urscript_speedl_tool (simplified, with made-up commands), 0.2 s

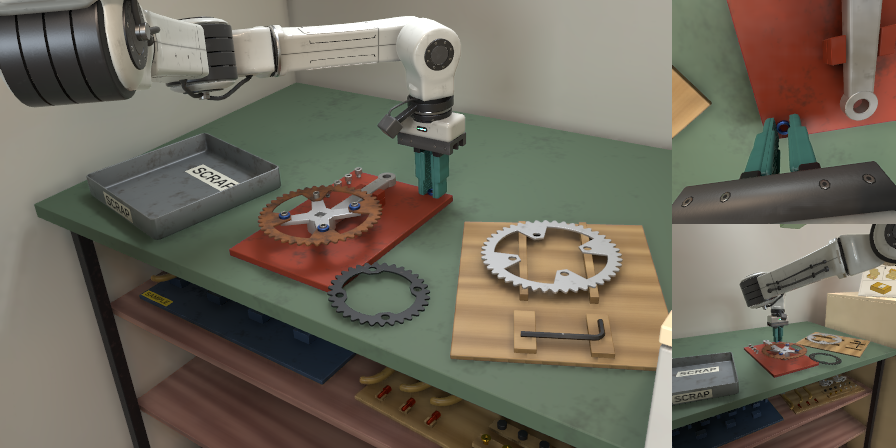R 108 546 1086, 0 100 0, -78 0 62, 16. Base. Camera 575, -4 48 87, 100 9 0

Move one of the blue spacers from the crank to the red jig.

speedl(in_tool([0.003, 0.003, 0.019, 0.00, 0.01, 0.00]), a=5)
rq_move(172)
set_base([0.000, 0.000, 0.00])
